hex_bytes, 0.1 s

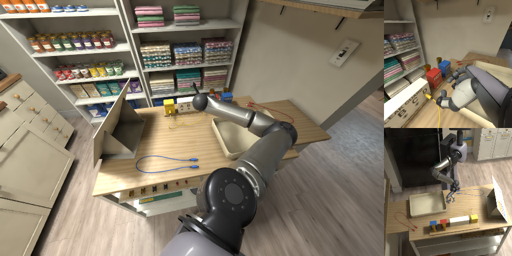R 75 430 582, -27 67 69, 93 0 36, 12, tips 15 22 91, 15 56 92, 5 37 62, -8 34 55. Base. Head -58 49. Camera 1472, 0 75 66, 100 0 0

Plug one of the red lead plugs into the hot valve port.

8047F6807800800800DAC8008008008008008008008008008008008007DE7EB809800800
